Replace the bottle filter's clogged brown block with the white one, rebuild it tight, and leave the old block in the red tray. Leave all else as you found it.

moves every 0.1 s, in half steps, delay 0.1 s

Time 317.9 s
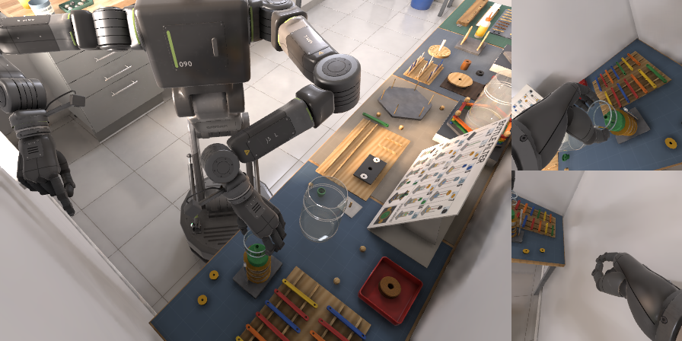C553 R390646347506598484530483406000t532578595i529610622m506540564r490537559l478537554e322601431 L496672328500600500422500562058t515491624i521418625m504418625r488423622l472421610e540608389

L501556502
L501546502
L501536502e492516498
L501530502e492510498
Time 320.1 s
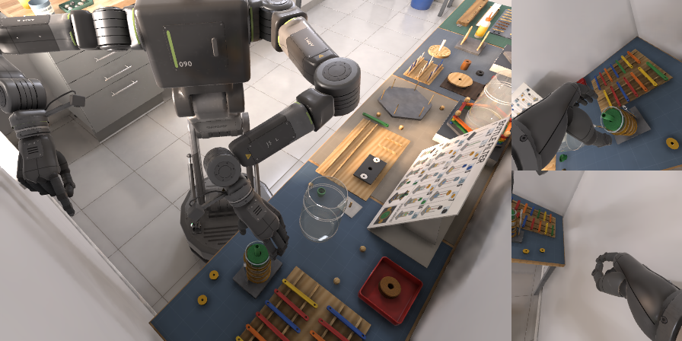C553 R390646347506598484530483406000t532578595i529610622m506540564r490537559l478537554e322601431 L498670330500600499422500562082t515502624i521405625m504405625r487404622l473406608e543605390

L573474568
L590494580l500498499
L591496583e594490565
L589496582e590490572
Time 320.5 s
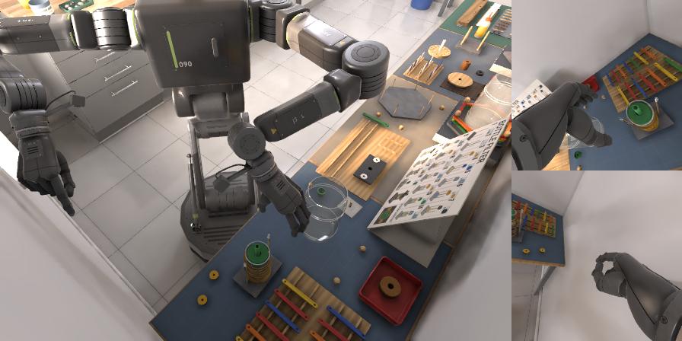C553 R390646347506598484530483406000t532578595i529610622m506540564r490537559l478537554e322601431 L514667344500600499422500562083t515502624i521404625m504404625r487404622l473406607e561603401

L588496582e588496580
L586496579e584498587
L588498582502502501500e578502596
L588498582e571504604
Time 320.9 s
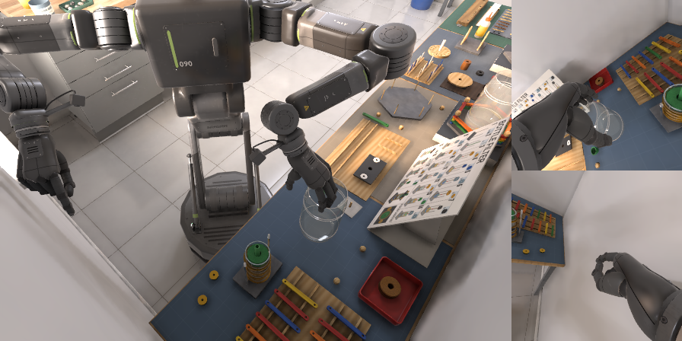C553 R390646347506598484530483406000t532578595i529610622m506540564r490537559l478537554e322601431 L531666360500600499422500563083t515502624i521404625m504404625r487404622l473405607e578602418

L589496582e566508615
L589502582e561514626
L586510579
L579532573
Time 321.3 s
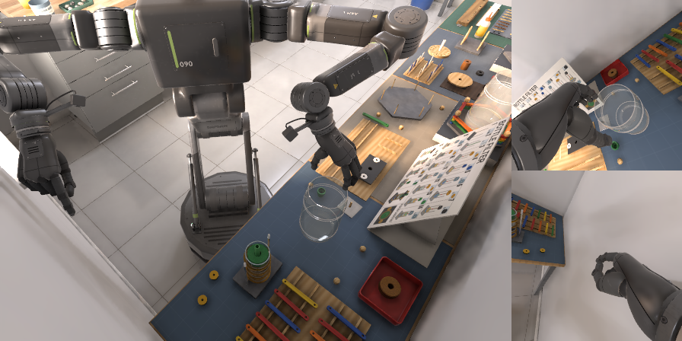C553 R390646347506598484530483406000t532578595i529610622m506540564r490537559l478537554e322601431 L549667376499600499423500563083t515502624i521404625m504404625r487404622l473405607e590605443

L575552568
L571564565
L571570565500502500500
L568570562
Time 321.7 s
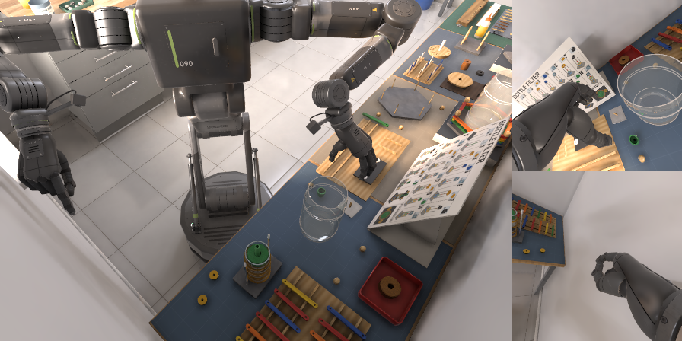C553 R390646347506598484530483406000t532578595i529610622m506540564r490537559l478537554e322601431 L564679390499600500423500564083t515502624i521404625m504404625r487404622l473405607e593611466

L570570563
L570568563
L570570563
L570570563
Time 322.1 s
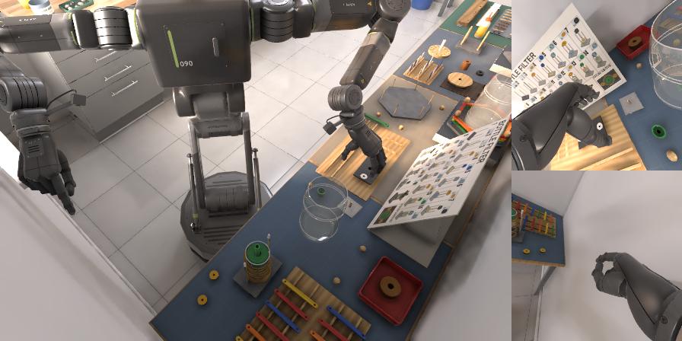C553 R390646347506598483530483406000t532578595i529610622m506540564r490537559l478537554e322601431 L578693403499600500423500564083t515502624i521404625m504404625r487404622l473405607e591611483

L568570562
L567568560
L563564557e494488515
L550550545e499486504
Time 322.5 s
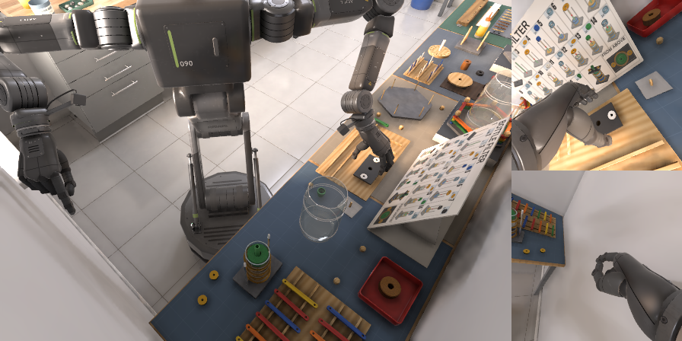C553 R390646347505598483530483406000t532578595i529610622m506540564r490537559l478537554e322601431 L591707415499600500423500564083t515502624i521404625m504404625r487404622l473405607e589609490

L533532530e501488496
L517516515e502494494
L505504504
hold
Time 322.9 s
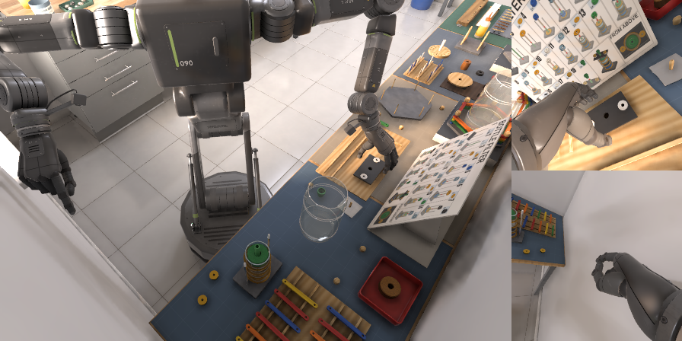C553 R391645347505598483530483406000t532578595i529610622m506540564r490537559l478537554e322600431 L596712420499600500423500564083t515502624i521404625m504404625r487404622l473405607e590607489

hold
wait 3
L499498496
L497498495
hold
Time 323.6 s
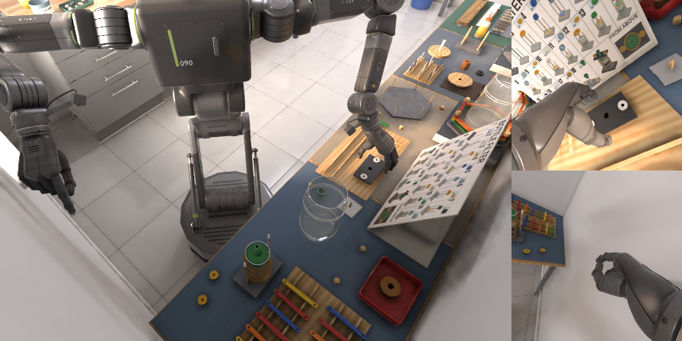C553 R390646347505598483530483406000t532578595i529610622m506540564r490537559l478537554e322601431 L596712419499600500423500564083t515502624i521404625m504404625r487404622l473405607e590608489

L499500498
hold
hold
L499512496
L500524494e506504469
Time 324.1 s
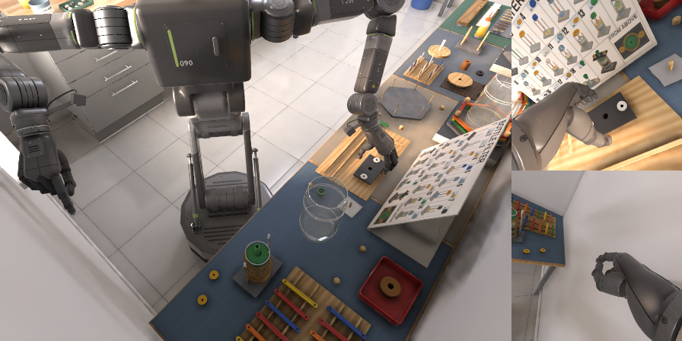C553 R390646347505598483530483406000t532578595i529610622m506540564r490537559l478537554e322601431 L596712419499600500423500564083t515502624i521404625m504404625r487404622l473405607e590608488

L500530494e509504461
L501528498e507506467
L499518498e503506480
L498506499e502504492
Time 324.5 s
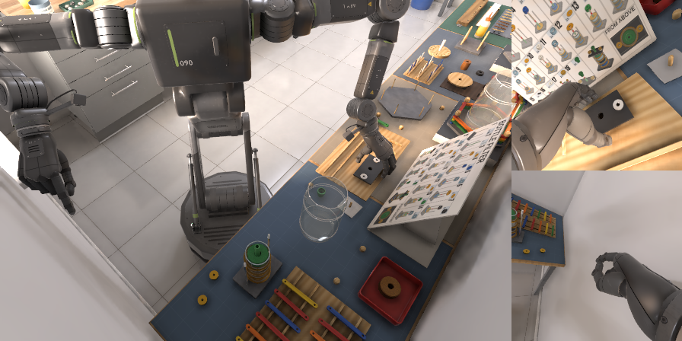C553 R391646347505598484530483406000t532578595i529610622m506540564r490537559l478537554e322601431 L596718418499600500423500564083t515502624i521404625m504404625r487404622l473405607e592609482

Le500502500
hold
hold
Lt500495500i500506500m500506500r500504500l500506502
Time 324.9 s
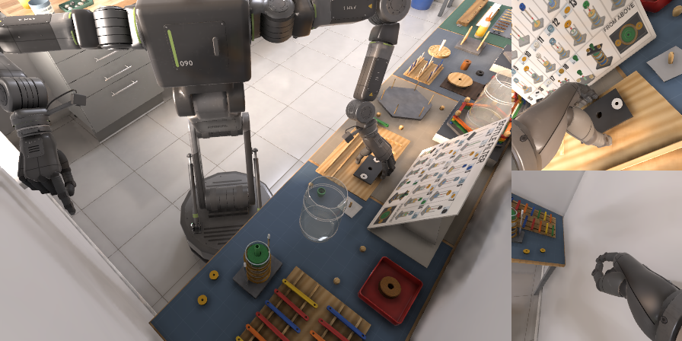C553 R390646347505598483530483406000t532578595i529610622m506540564r490537559l478537554e322601431 L596718418499600500423500564083t515502624i521404625m504404625r487404622l473405607e592609482

L501500498500502500500t500489500i500511500m500511500r500510500
L501500498500500500500t500496500i500502500m500501500r500506500l499502501
Lt501491500i500504500m500502500r500507500l499501500
Lt500498500i500503500m500504500r500502500
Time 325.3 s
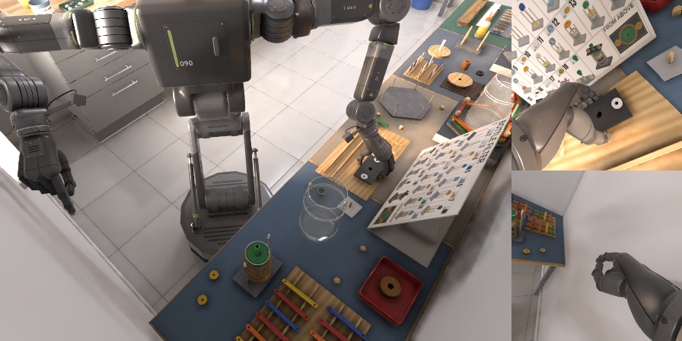C553 R390646347505598483530483406000t532578595i529610622m506540564r490537559l478537554e322601431 L596719418499600500423500564070t515495625i521410625m504409625r487412622l473412609e592609482

L498498499500502500500t500496500m500505500r500503500
L498498499500500500500t500501500i500501500m500501500r500499500
Lt500493500i500502500r500500499l500502500
L501498498t501487500i500505500m500501500r500501500
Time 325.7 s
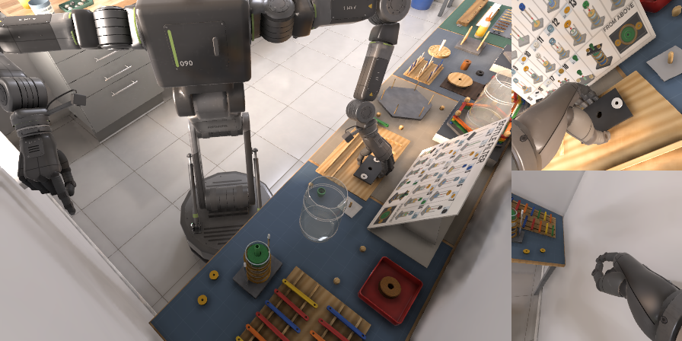C553 R391646347505598483530483406000t532578595i529610622m506540564r490537559l478537554e322601431 L596719418499600499423500564066t515494624i521413625m504412625r487413622l473414610e592609482

L501496498501502498500t501483499i500507500m500503500
L501484498t501486499r500502500
L497470497500500500500t500485499i499509500m500505500l500501500
L488448491t500486499
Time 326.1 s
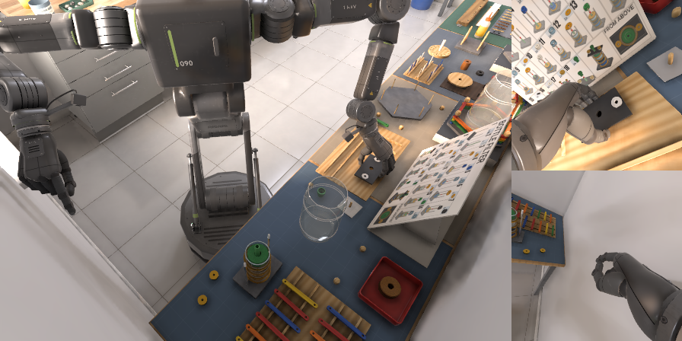C553 R391646347505598483530483406000t532578595i529610622m506540564r490537559l478537554e322601431 L596716418500600500424500565063t516491625i521413625m504412625r487413622l473416610e591608484

L477432479
L458420464
L445418450
L439416444
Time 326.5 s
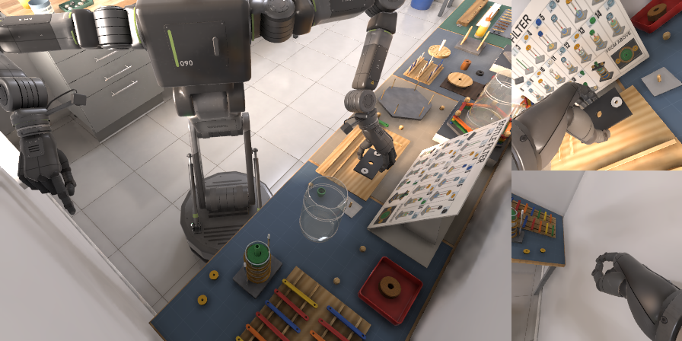C553 R390646348505598483530483406000t532578595i529610622m506540564r490537559l478537554e322601431 L589701412500600499423500564063t516491625i521413625m504413626r487413622l473416610e590606488

L439418442
L439418444
L437418443500498500500
L439420444
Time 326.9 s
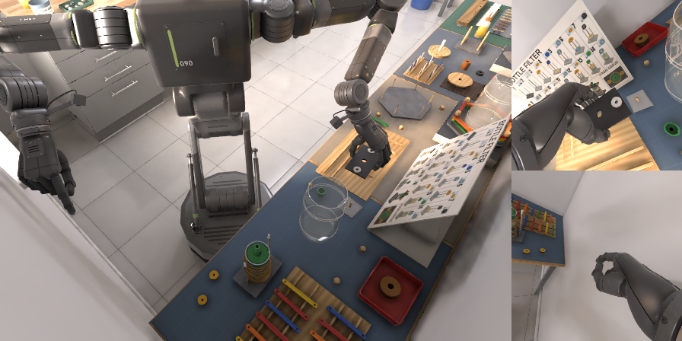C553 R390646347505598483530483406000t532578595i529610622m506540564r490537559l478537554e322601431 L576685401500600499423500564063t516491625i521413625m504413626r487413622l473416610e591607483

L437418441
L437422441
L434430438
L427450432
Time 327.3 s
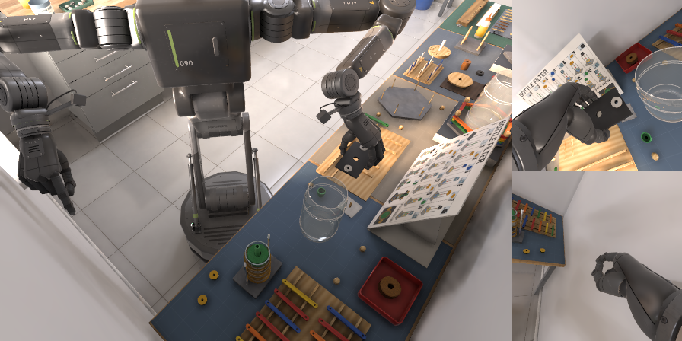C553 R390646347505598483530483406000t532578595i529610622m506540564r490537559l478537554e322601431 L564670390500600499423500563063t516491625i521413625m504413626r487413622l473416610e593610467

L419472426t499486499i501509500r500503500
L415490423e478508361
L414496421
L416498421
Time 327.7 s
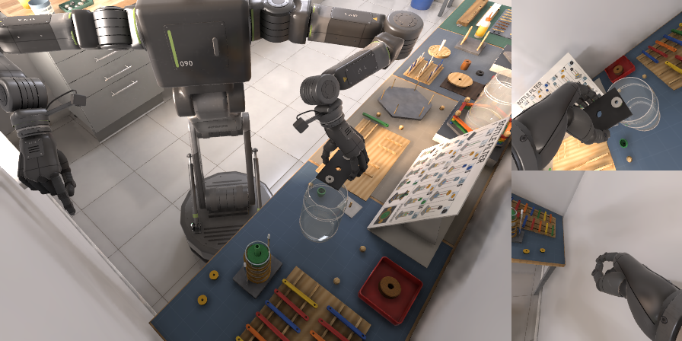C553 R390646347505598484530483406000t532578595i529610622m506540564r490537559l478537554e322601431 L547666374500600499423500563063t515491624i522413625m504413626r487413622l473416610e589612440

L413498424
L413498424500498500500
L415498425e431502394
L415500425
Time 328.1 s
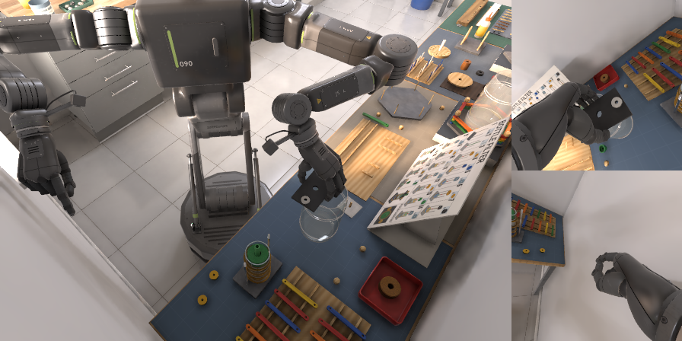C553 R390646347505598484530483406000t532578595i529610622m506540564r490537559l478537554e322601431 L530666359500600500422500563063t515491624i522413625m504413626r487413622l473416610e577614417

L413500422
L415506425
L418514428
L419522430e412510437
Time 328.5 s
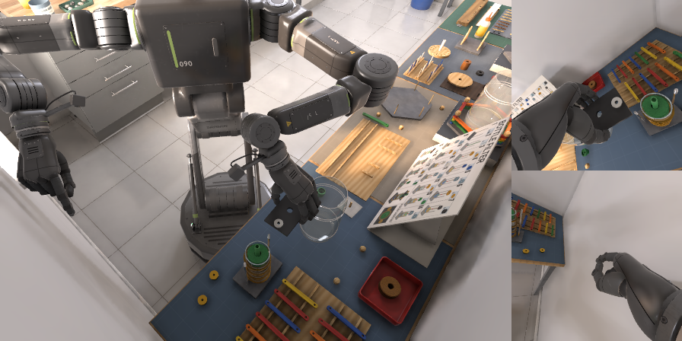C553 R390646347505598484530483406000t532578595i529610622m506540564r490537559l478537554e322601431 L510668341500600500422500563063t515491624i522413625m504413626r487413622l473416610e560616400

L427524434e413508445
L443518449
L463512467
L485504486
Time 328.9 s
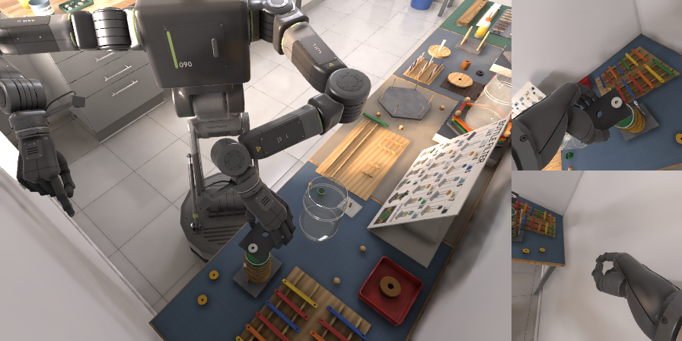C553 R390646347506599484530483406000t532578595i529610622m506540564r490537559l478537554e322601431 L500672332500600500422500563063t515492624i522413625m504413626r487413622l473416610e546618392

L497500497
hold
hold
hold
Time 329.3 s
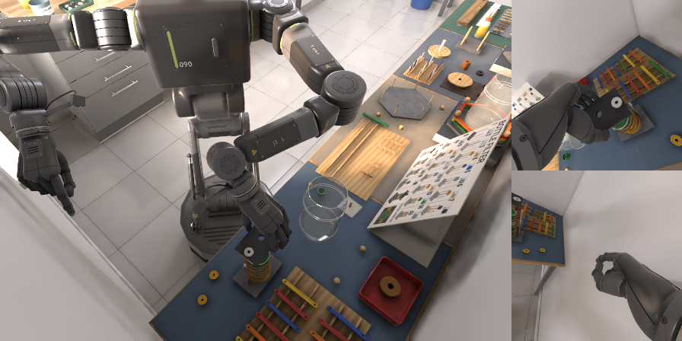C553 R390646347506598484530483406000t532578595i529610622m506540564r490537559l478537554e322601431 L499672332500600500422500563063t515492624i522413625m504413626r487413622l473416610e545618392

hold
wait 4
L505498505
hold
L505498505
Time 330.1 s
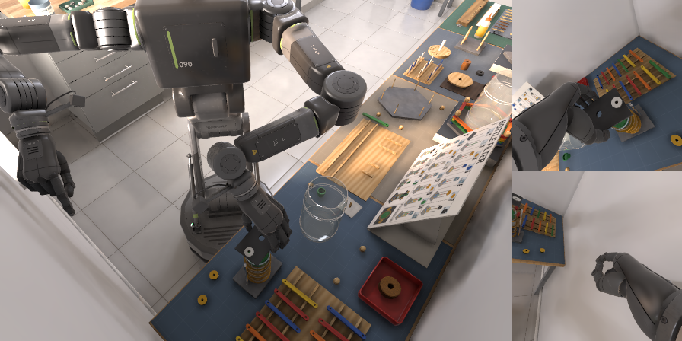C553 R390646347506598484530483406000t532578595i529610622m506540564r490537559l478537554e322601431 L499672332500600500422500563063t515492624i522413625m504413626r487413622l473416610e546618392

hold
hold
hold
L497500497
L492504492
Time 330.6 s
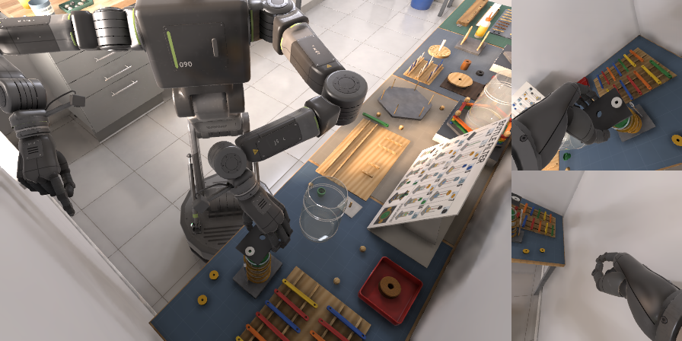C553 R390646347506598484530483406000t532578595i529610622m506540564r490537559l478537554e322601431 L499673332500600500422500563063t515492624i522413625m504413626r487413622l473416610e546618392

L489508489
L489510489
L490510491500502500500
L493508494t500485499i499509500m500504499r501502500
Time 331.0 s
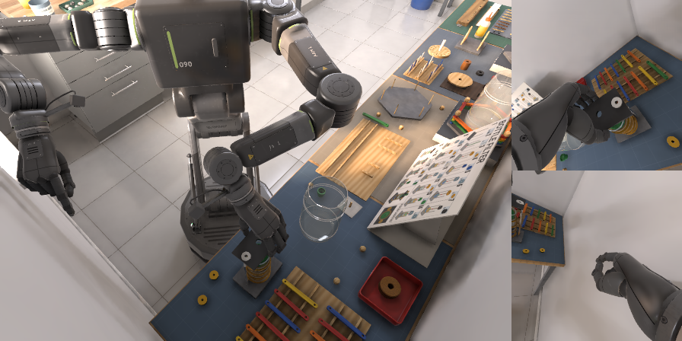C553 R390646347506598484530483406000t532578595i529610622m506540564r490537559l478537554e322601431 L497675329500600500422500563063t515492624i522413625m504413626r487413622l473416610e542619390

L499504498
hold
L501498502
hold
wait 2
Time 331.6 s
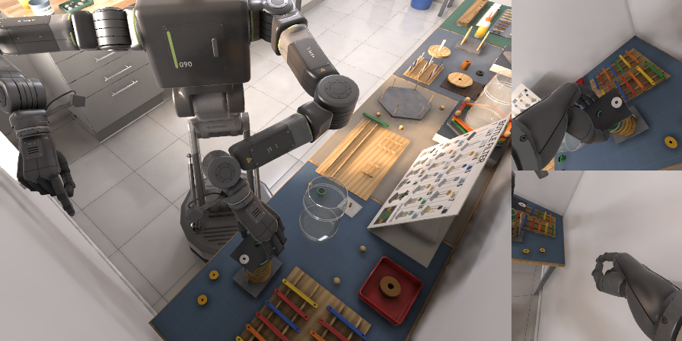C553 R390646347506598484530483406000t532578595i529610622m506540564r490537559l478537554e322601431 L496676329500600500423500563063t515491624i521413625m504413625r488413622l473416610e542620390

hold
L501500502498500501500
L504502501497500503500
L504504501
L504504501
L501506502
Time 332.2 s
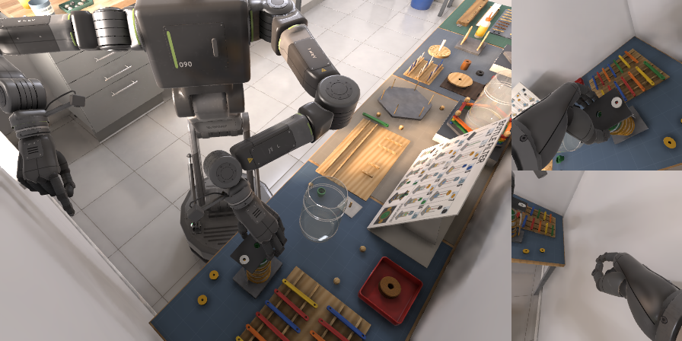C553 R390646347506598484530483406000t532578595i529610622m506540564r490537559l478537554e322601431 L496676329498600499423500563063t515491624i521413625m504413625r488413622l473416610e542620391

L501506502
L501504502
hold
hold
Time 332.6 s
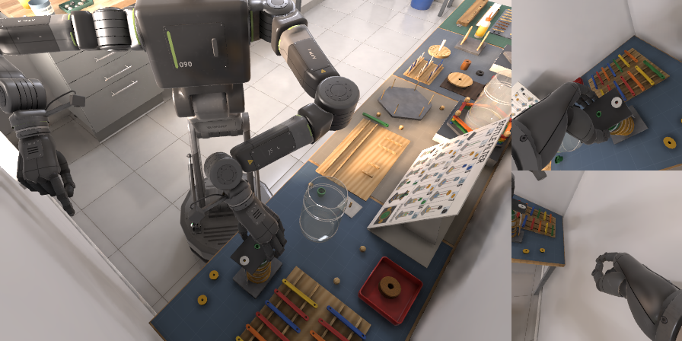C553 R390646347506598484530483406000t532578595i529610622m506540564r490537559l478537554e322601431 L496678329498600499423500563063t515491624i521413625m504413625r488413622l473416610e542621391

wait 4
L501500502
L501502502500502500500
L501506502
L501508502
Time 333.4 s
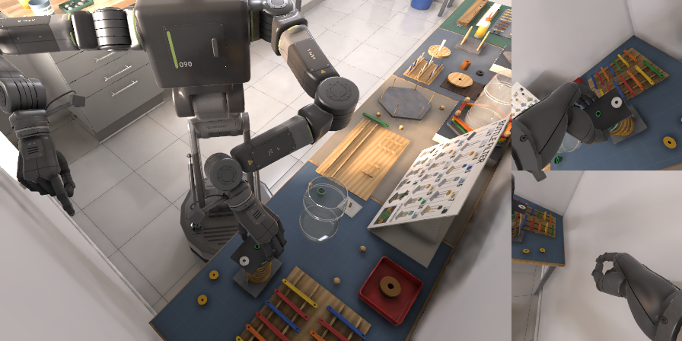C553 R390646347506598484530483406000t532578595i529610622m506540564r490537559l478537554e322601431 L496679329499600499423500564063t515491624i521413625m504413625r488413622l473416610e542621391

L501510502
L501510502
L501510502
L501510502
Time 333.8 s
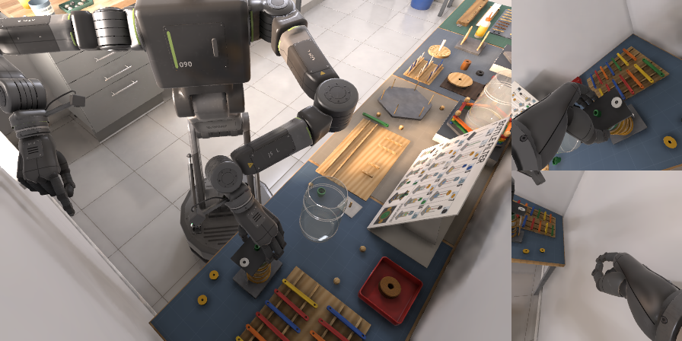C553 R390646347506598484530483406000t532578595i529610622m506540564r490537559l478537554e322601431 L496681329499600499423500564063t515491624i521413625m504413625r488413622l473416610e542623391

L501512502
L501516502
L501516502
L501514502e496502499
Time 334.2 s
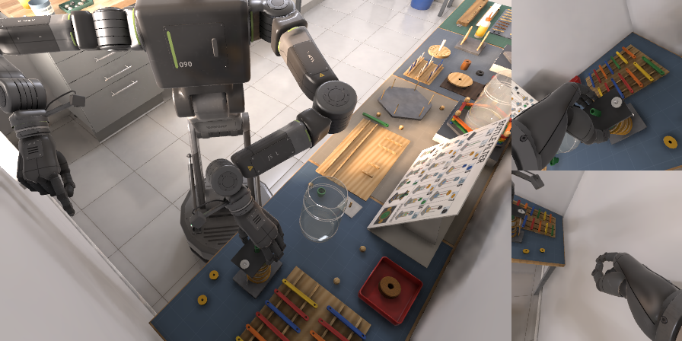C553 R390646347506598484530483406000t532578595i529610622m506540564r490537559l478537554e322601431 L496685329499600499423500564063t515491624i521413625m504413625r488413622l473416610e542625391

hold
L502500501
hold
L501498502
hold
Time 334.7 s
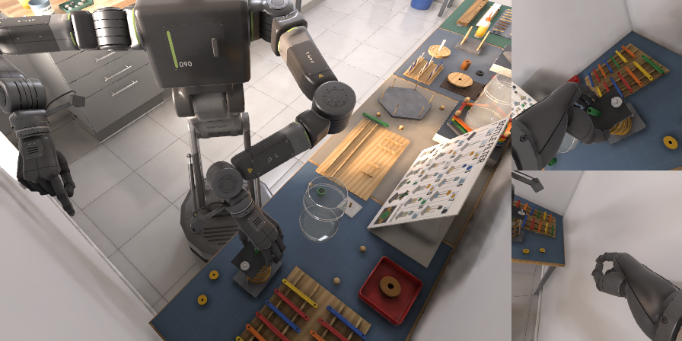C553 R390646347506598484530483406000t532578595i529610622m506540564r490537559l478537554e322601431 L496686329499600499423500564063t515491624i521413625m504413625r488413622l473416610e541624391

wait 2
Lt500493500i500504500m500502500r500501500
Lt500501500i500501500m500501500r500501500
Li500499500m500499500r500499500l500499500
L501496502t500501500i500498500m500498500r500498500l500498500
L501484502t500501500i500497500m500497500r500497500l500497500
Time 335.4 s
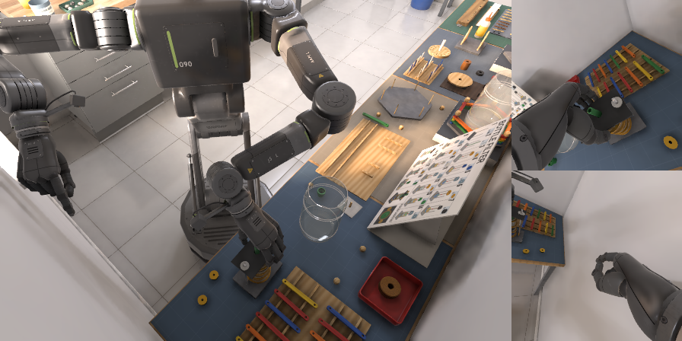C553 R390646347506598484530483406000t532578595i529610622m506540564r490537559l478537554e322601431 L496686329499600499423500564067t515494624i521412625m504412625r488412622l472415610e541624391

L501468502t500502500i500497500m500497500r500496500l501500501
L503448503t500506500i500495500m500495500r500495500l500493498
L503438503i500497500m500497500l500492498
L502440501
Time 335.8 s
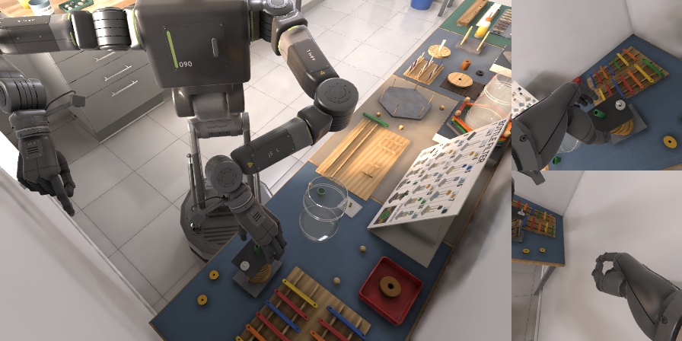C553 R390646347506598484530483406000t532578595i529610622m506540564r490537559l478537554e322601431 L496675329498600499423500564077t515499625i521407625m504407625r488407622l473408608e542621391

L501456502
L501474502l500498499
hold
hold
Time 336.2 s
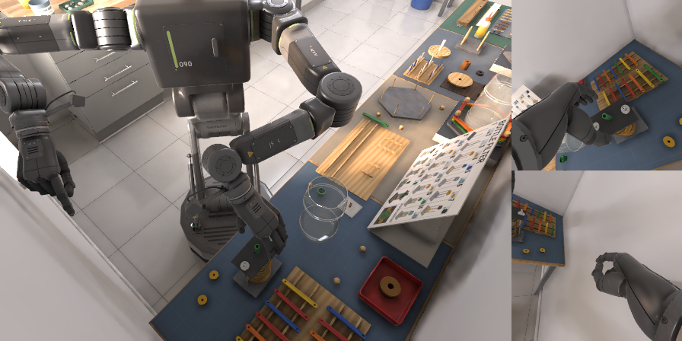C553 R390646347506598484530483406000t532578595i529610622m506540564r490537559l478537554e322601431 L496671329499600499423500564078t515500624i521407625m504407625r488406622l472405607e543618391

hold
Li500499500
Lt500503500i501496500m501498500r500507500l500502501
Lt500507500i502491500m501493501r500532491l502518504
Lt500511499i502491499m502489500r502551467l506546493
Lt500509499i502492499m502489500r502544451l507555467
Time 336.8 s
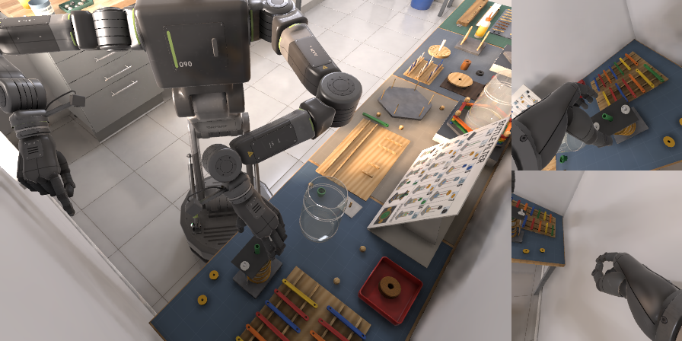C553 R390646347506598484530483406000t532578595i529610622m506540564r490537559l478537554e322601431 L496671329499600499423500564092t515507624i523399625m505401626r488439612l475426610e543618391

Lr502522458l504536451
Lt500502499l501511462
Ll499497483
Lr500500498l500498495
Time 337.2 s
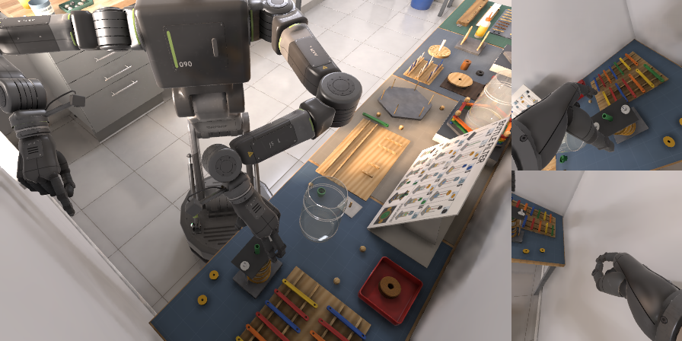C553 R390646347506598484530483406000t532578595i529610622m506540564r490537559l478537554e322601431 L496671329499600499423500564096t515512623i524394624m506394625r490460570l478462563e543618391

L501490502t500490501i500505501m500505500r500499496l501499497e502488501
L501478502t500484502i500511501m500511500l501500498
L492468500500506500500t500483502i500512501m500511500
L473472499500520500500t500486501i500511500m500511500
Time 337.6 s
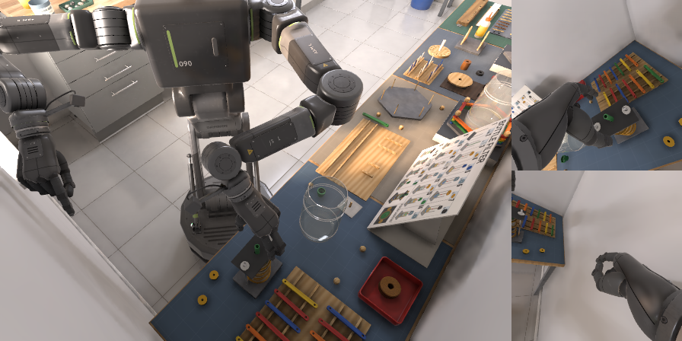C553 R390646347506598484530483406000t532578595i529610622m506540564r490537559l478537554e322600431 L495668329499600499424500565079t515498625i524405626m506403625r490460567l479461560e543616390

L455488498500532500500t500489500i500511500m500512500
L447506498500538500500t500490500i500511500m500512500
L443520497500540500500t500490500i500511500m500512500
L441524496500540500500t500497500i500511500m500512500
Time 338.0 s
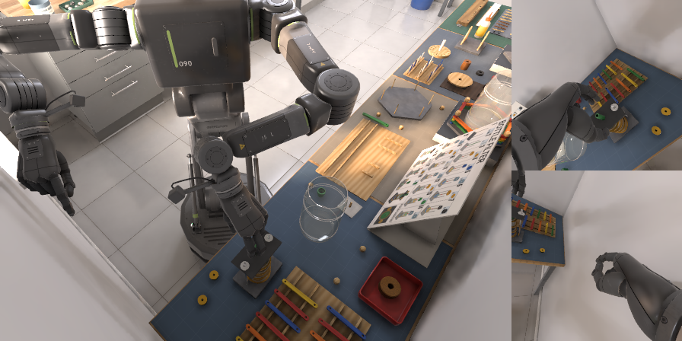C553 R390646347506598484530483406000t532578595i529610622m506540564r490537559l478537554e322600431 L484669327499600500445500584050t515484625i524420626m506419626r490460566l479461560e540616389

L443528497500540500500t500499500i500505500m500505500e477506492
L443530497498540499500t500498500i500504500m500505500
L443538497498540499500t500498499m500501499
L440546498500542500500t500492499i500505499m500504499r500500498l500500498
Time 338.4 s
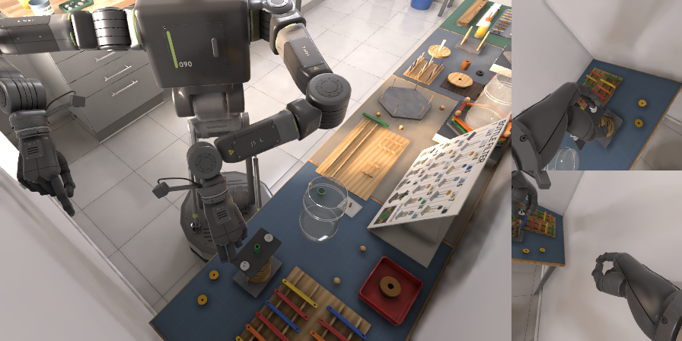C553 R390646347506598484530483406000t532578595i529610622m506540564r490537559l478537554e322601431 L473675326499600500467500594043t515482625i524425626m506425625r490460566l479461560e535618388

L451558497500536500500t500499500i500502500m500501500r500500499l500501500
L463570498500526500500i500500499
L479576501498516499500t500502500i500498500r500500501l500500501
L491576502i500499500e482536504
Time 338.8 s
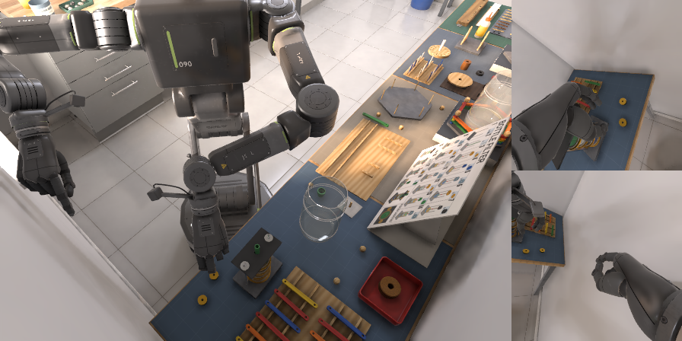C553 R390646347506598484530483406000t532578595i529610622m506540564r490537559l478537554e322601431 L465689326500600500486500599040t515481625i524426625m506426625r490460566l478461560e531626388

L499572502e484532504
L504570501
L501572502
L501568502
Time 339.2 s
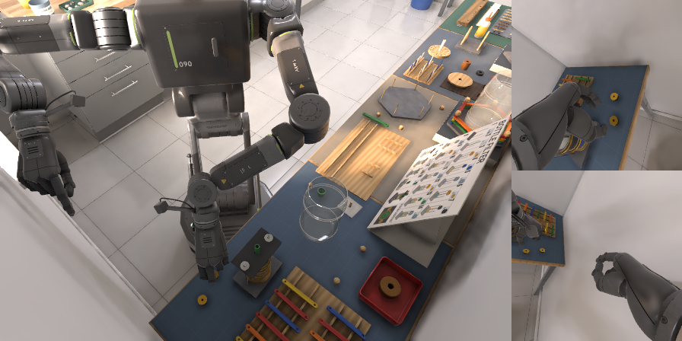C553 R390646347506598484530483406000t532578595i529610622m506540564r490537559l478537554e322601431 L465704326500600500487500599040t515481624i524426625m506426625r490460566l478461560e528633389

L501554502
L502538501
L501520502
L501508502
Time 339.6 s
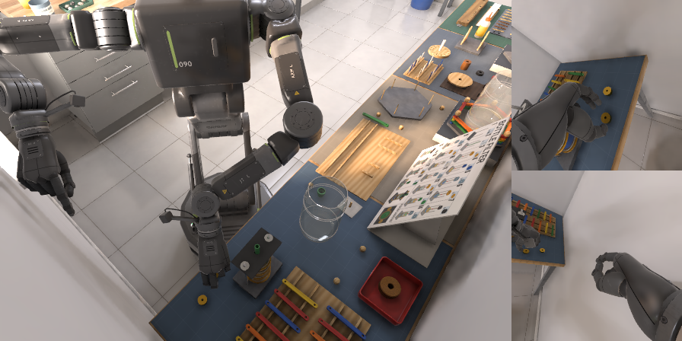C553 R390646347506598484530483406000t532578595i529610622m506540564r490537559l478537554e322601431 L464713326500600500487500599040t515481624i524426625m506426625r490460566l478461560e525638390

hold
hold
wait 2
L506512502
L508526502e493508502
